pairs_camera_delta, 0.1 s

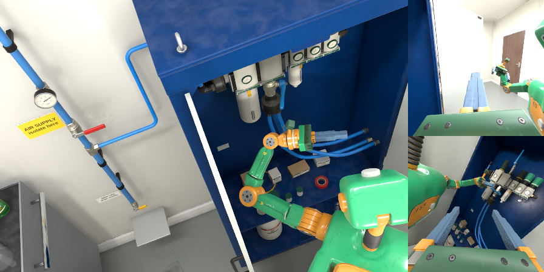R 647 146 1226, -85 -24 47, 31 -95 8, 80. L 438 -4 1301, 93 -9 -36, -16 77 -61, 0. Camera 1874, -20 -56 -80

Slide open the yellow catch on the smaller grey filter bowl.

R: position x=+0 y=+0 z=+0 rotation rx=+0.1 ry=-0.1 rz=+0.0 | L: position x=-1 y=-27 z=+10 rotation rx=-11.8 ry=+3.3 rz=-10.5
